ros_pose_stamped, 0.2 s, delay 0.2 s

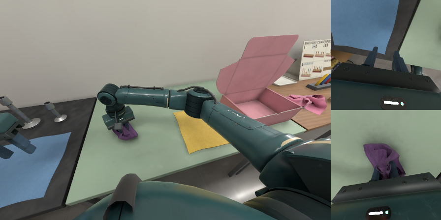R 470 72 817, 1 0 -100, -32 95 0, 17. L 376 341 940, -1 0 -100, 0 -100 0, 45. Base. Head -16 42. Camera 110 -23 1240, 72 -20 -67, -27 -96 0
right_pose: {position: {x: 0.4696, y: 0.0725, z: 0.8168}, orientation: {x: -0.164, y: 0.986, z: -0.001, w: 0.005}}
right_gripper: {position: 0.0168}
left_pose: {position: {x: 0.3763, y: 0.3406, z: 0.9401}, orientation: {x: -1.000, y: 0.001, z: 0.005, w: 0.002}}
left_gripper: {position: 0.0451}
base: {forward: 0.0000, left: 0.0000, turn_left: 0.000}
head: {pan: -0.279, tilt: 0.732}

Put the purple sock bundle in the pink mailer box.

right_pose: {position: {x: 0.4689, y: 0.0632, z: 0.8766}, orientation: {x: -0.164, y: 0.986, z: -0.002, w: 0.004}}
right_gripper: {position: 0.0103}
left_pose: {position: {x: 0.3765, y: 0.3406, z: 0.9401}, orientation: {x: -1.000, y: 0.001, z: 0.005, w: 0.002}}
